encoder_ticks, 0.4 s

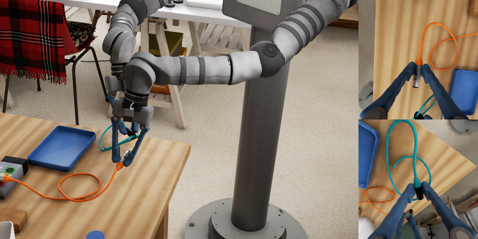R joints 60 19 -64 76 -142 92 130, 628 -26 836, 14 32 -94, -94 33 -2, 17. L joints 67 6 -62 47 75 -94 -87, 742 86 840, 28 0 -96, 47 -87 14, 17. Camera 1504 1046 1689, -61 -60 -51, -72 70 4
2728,2270,1320,2917,431,3094,3528,17,2811,2119,1347,2586,2900,978,1062,17

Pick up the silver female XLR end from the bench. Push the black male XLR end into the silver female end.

2571,2360,1503,3062,501,2886,3555,0,2766,2191,1470,2672,3071,1052,1029,0
